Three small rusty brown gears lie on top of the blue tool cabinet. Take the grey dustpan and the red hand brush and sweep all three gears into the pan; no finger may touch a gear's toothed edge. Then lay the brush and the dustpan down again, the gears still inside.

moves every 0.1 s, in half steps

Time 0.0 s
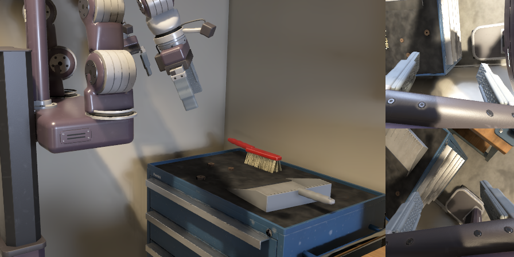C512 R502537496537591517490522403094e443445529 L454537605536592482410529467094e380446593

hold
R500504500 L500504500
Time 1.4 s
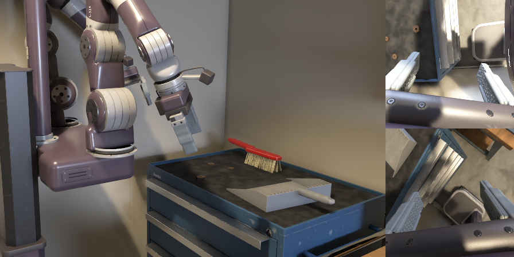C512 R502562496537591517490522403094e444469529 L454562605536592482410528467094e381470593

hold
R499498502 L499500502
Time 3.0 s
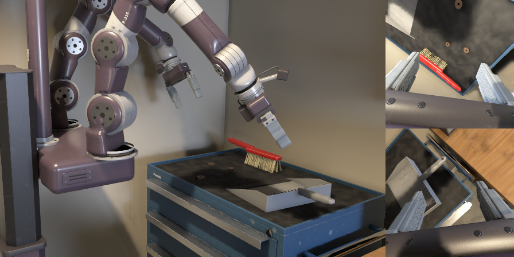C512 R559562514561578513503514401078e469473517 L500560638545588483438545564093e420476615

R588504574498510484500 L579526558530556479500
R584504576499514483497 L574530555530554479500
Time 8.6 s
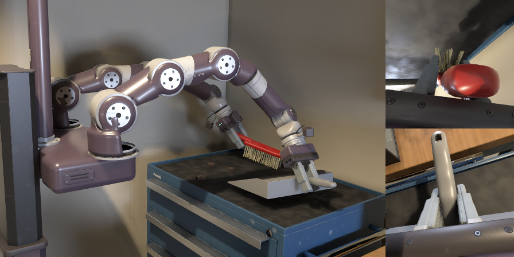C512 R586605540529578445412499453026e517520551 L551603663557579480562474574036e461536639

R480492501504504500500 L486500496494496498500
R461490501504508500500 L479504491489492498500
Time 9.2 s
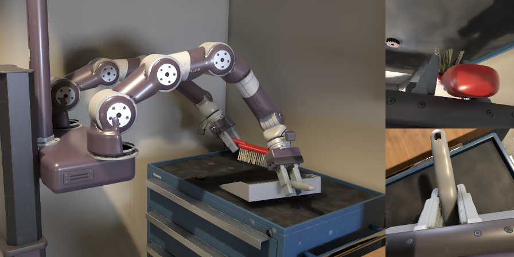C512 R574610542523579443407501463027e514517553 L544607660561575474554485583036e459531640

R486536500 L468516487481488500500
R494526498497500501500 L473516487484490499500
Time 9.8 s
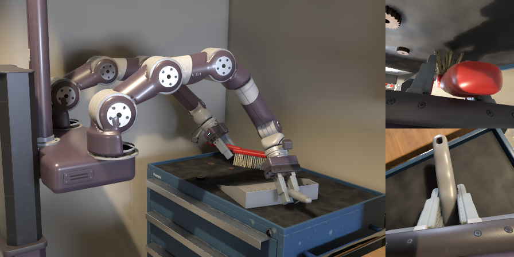C512 R573615542523578442407501464026e515521554 L540613658563572472548493587044e457531641

L497498498500500500500
L497498498500502500510
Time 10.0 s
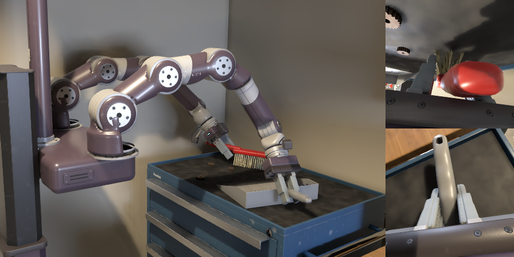C512 R573615542523578442407501464026e515521554 L540613658563572471548493587044e457531641

hold
hold
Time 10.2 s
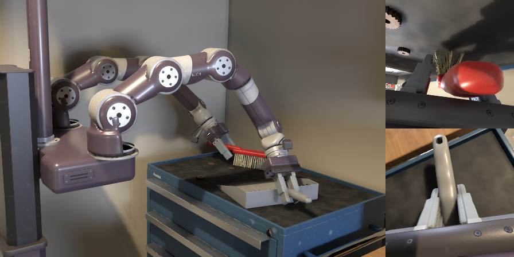C512 R573615542523578442407501464026e515521554 L540613658563572471549493587054e457531641

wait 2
L496496500501500503500
L494496501500500507500
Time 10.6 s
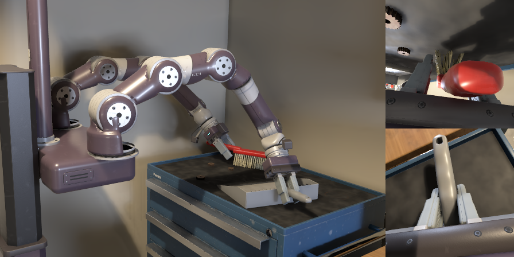C512 R573615542523578442407501464026e515521554 L540613658562573471549493587054e457531641

L493496503499502509503
L492496502501502510500
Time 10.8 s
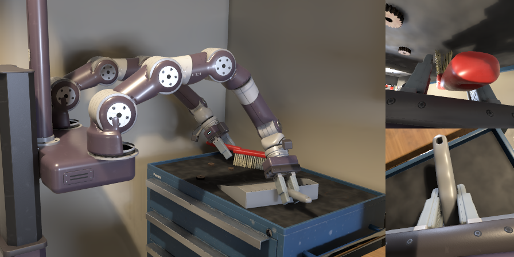C512 R573615542523578442407501464026e515521554 L540612658559575471549495587055e457531641

R496498500 L492496502502502508500
L493494500502502508500
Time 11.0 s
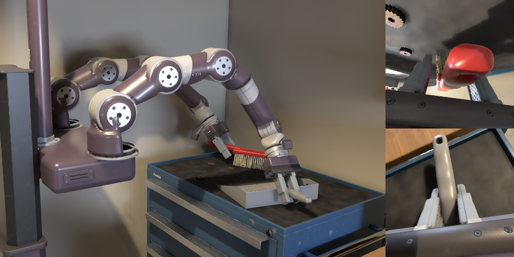C512 R573615542523578442407501464026e515521554 L539612658557577471550496587057e458531641

L493494500501502510500
L493494503501502510500
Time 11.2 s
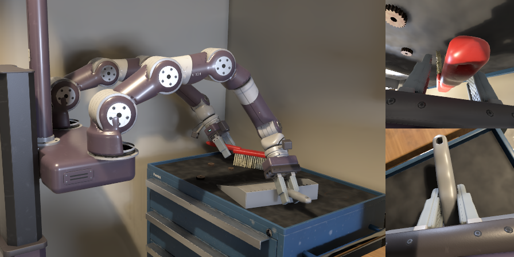C512 R573615542523578442407501464026e515521554 L539612659554579471551498586057e458531641

L493496503502502508500
L492498502500502507500
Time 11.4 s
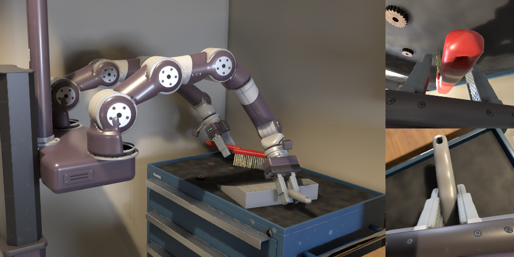C512 R573615542523578442407501464026e515521554 L538612659551581471551499586057e458532641

hold
L496496500501500503500
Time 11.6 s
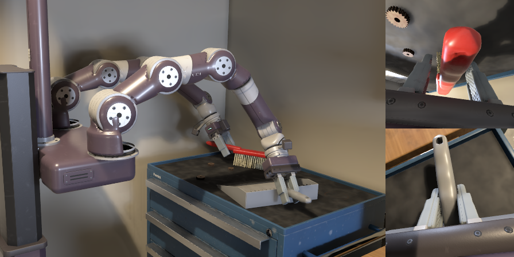C512 R573615542523578442407501464026e515521554 L538611659549582470552500586057e458532641

hold
L497498498500500500500
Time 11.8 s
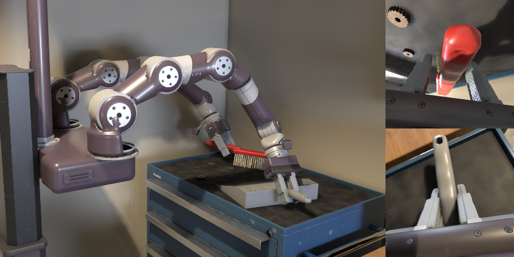C512 R573615542523578442407501464026e515521554 L538611659549582471552500586057e459532641

hold
hold
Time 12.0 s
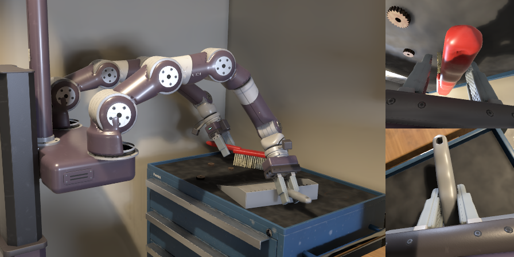C512 R573615542523578442407501464026e515521554 L538611659549582470552500586057e459532641

L492502505500498500500
L487504509500496500460
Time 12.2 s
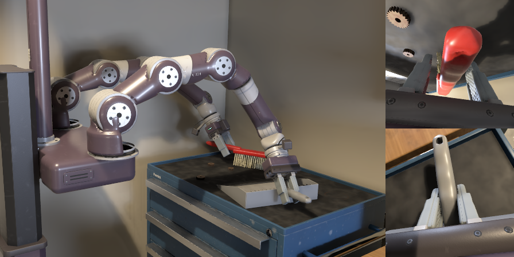C512 R573615542523578442407501464026e515521554 L537612659549582471551500586057e458532641

L488502507500496500460
L494498501501498498460
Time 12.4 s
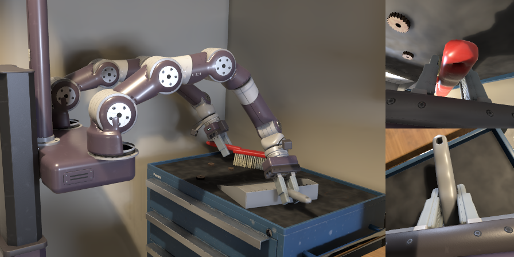C512 R573615542523578442407501464026e515521554 L536612660549582471550500587026e458531641

L498496499501500498474
L498494499500500500500
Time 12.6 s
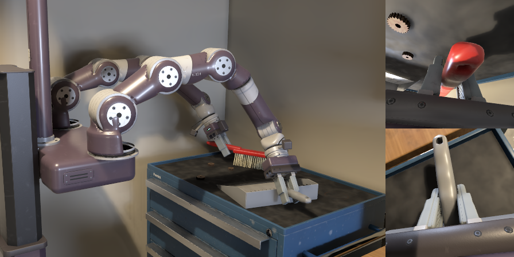C512 R573615542523578442407501464026e515521554 L536612660550582472550500587026e458531641

L495480497
L492464495
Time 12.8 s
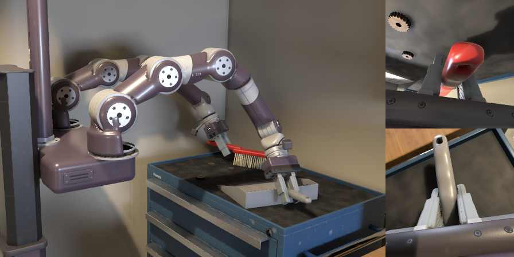C512 R573615542523578442407501464026e515521554 L536611660549583472550500587026e458530641

L490456493
L489460495
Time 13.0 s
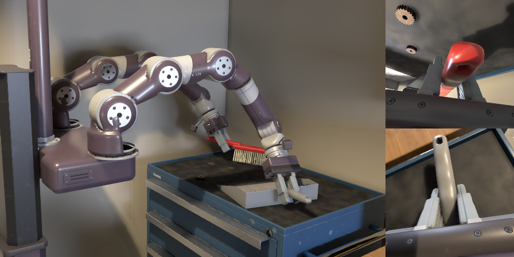C512 R573615542523578442407500464026e515521554 L536607659549583472550500587026e457526640

L492474497
hold
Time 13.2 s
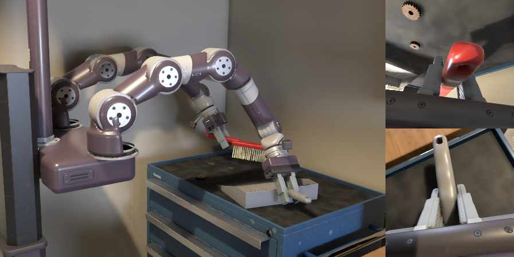C512 R573615542523578442407500464026e515521554 L535604659549583472550500587026e456524640

hold
hold
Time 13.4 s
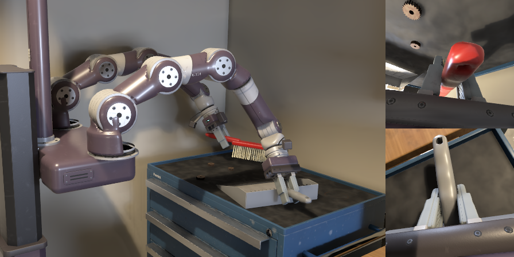C512 R573615542523578442407500464026e515521554 L535604659549583472550500587026e456524640

L491494487499490497500
L486494474498478496500
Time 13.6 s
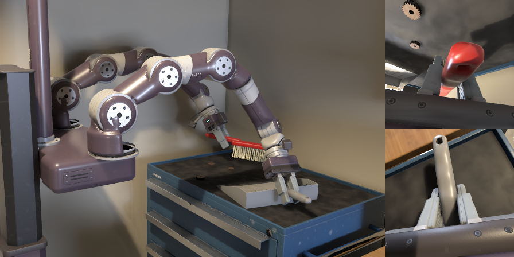C512 R573615542523578442407500464026e515521554 L535604658550582473547500588026e456522639

L477490459499464497500
Re500506500 L470490450500458500500e489432455
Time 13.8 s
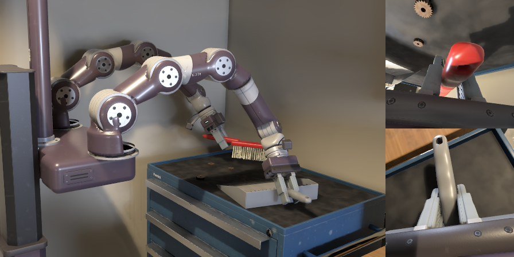C512 R573615542523578442407500464026e515521554 L533604655554582480536500593026e454516635

L466490445499454502500
L466492445497452501500
